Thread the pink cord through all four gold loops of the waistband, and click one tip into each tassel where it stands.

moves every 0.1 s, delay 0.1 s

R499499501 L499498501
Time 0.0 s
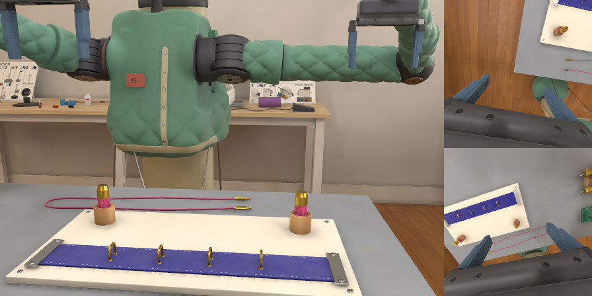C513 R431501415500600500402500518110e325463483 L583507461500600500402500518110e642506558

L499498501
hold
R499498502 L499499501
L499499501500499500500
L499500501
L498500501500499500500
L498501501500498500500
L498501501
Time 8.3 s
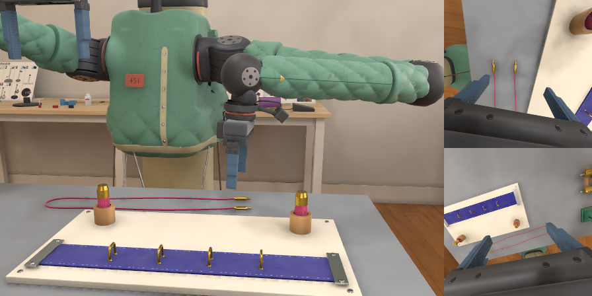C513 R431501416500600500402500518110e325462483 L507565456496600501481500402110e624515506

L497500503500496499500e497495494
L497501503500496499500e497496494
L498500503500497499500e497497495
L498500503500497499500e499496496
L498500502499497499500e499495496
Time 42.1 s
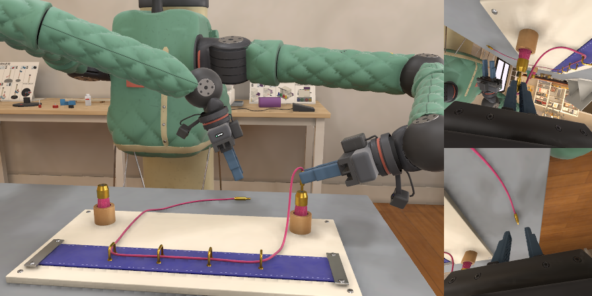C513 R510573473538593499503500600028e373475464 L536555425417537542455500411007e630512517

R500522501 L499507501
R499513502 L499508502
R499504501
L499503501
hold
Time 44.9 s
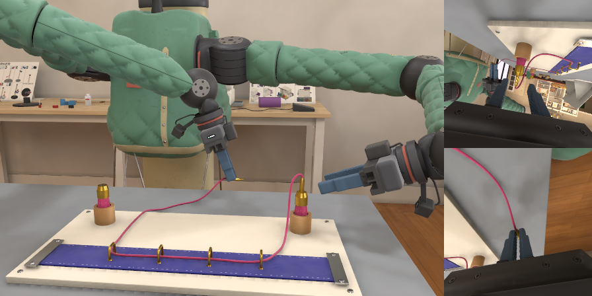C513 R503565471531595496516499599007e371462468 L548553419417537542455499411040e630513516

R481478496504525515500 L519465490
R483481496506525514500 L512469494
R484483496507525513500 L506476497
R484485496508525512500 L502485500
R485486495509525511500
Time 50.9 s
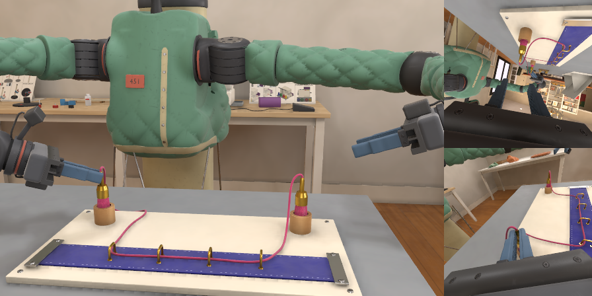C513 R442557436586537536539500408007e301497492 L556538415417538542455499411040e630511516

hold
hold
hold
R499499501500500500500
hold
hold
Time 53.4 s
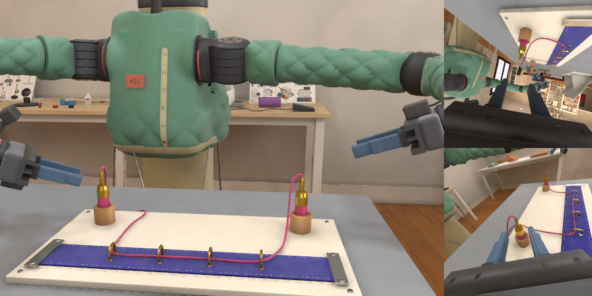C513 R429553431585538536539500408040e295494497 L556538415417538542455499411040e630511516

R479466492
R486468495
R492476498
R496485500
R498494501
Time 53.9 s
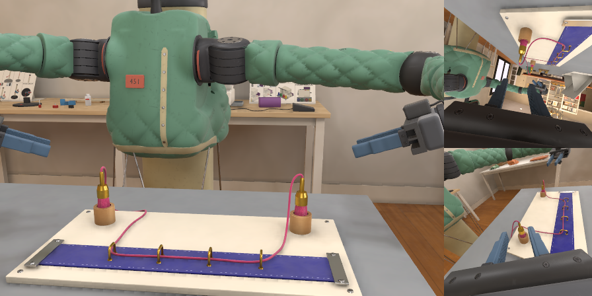C513 R421539428585538536539500408040e292488501 L556538415417537542455499411040e630511516

hold
hold
hold
hold
hold
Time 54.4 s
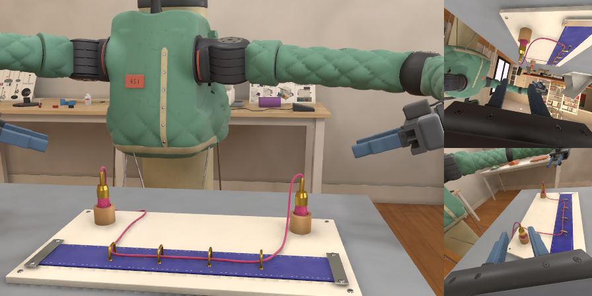C513 R421538428585538536539501408040e292488501 L556538415417537542455499411040e630511516

hold
hold
hold
hold
hold
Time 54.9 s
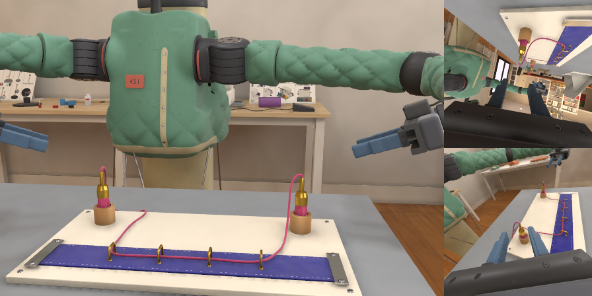C513 R421538428585538536539501408040e292488501 L556538415417537542455499411040e630511516

done
